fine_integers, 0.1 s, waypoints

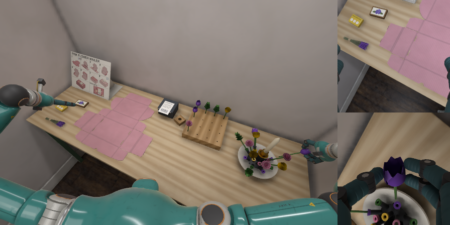R 420 -771 158, 43 -8 -90, -86 -35 -38, 24, tips 0 -20 145, 12 20 146, -12 21 146. L 457 465 386, 60 23 -77, 8 -97 -23, 126, tips 0 75 145, 12 -74 147, -12 -74 147. Base. Camera 6 -117 898, 64 7 -76, 9 -100 -2
41955,-77061,15783,-23575,16677,-6069,2374,0,-2042,14533,1152,2031,14634,-1152,2054,14617,45660,46542,38572,-27415,20,-9316,12610,0,7512,14545,1152,-7407,14654,-1152,-7407,14654,0,0,0

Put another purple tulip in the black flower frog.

41553,-74909,14739,-23596,16659,-6065,898,0,-1703,14408,1152,1836,14592,-1152,1813,14552,45624,46554,38635,-27378,-1,-9479,12610,0,7515,14544,1152,-7407,14654,-1151,-7407,14654,28,13,-6
